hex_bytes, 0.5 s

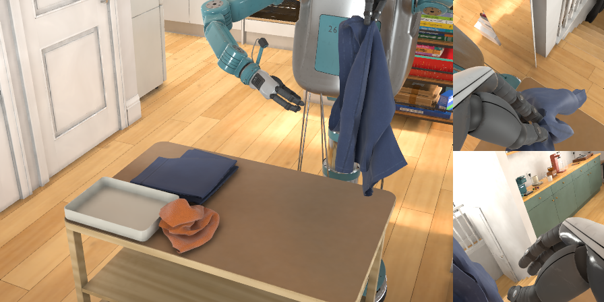R 194 630 1466, 87 50 1, 1 1 -100, 27, tips 15 26 124, 21 67 125, 4 68 125. L 373 420 1503, -27 77 -58, -62 -60 -51, 0, tips 17 -36 126, 22 -52 126, 4 -49 126. Base. Camera 1829, 0 47 88, 100 0 0

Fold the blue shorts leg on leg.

7C783A8DC8BD7E377FD4B8018717EE8037B57F88007D7800800800800800800800FFF800800800800800800800800800800800800
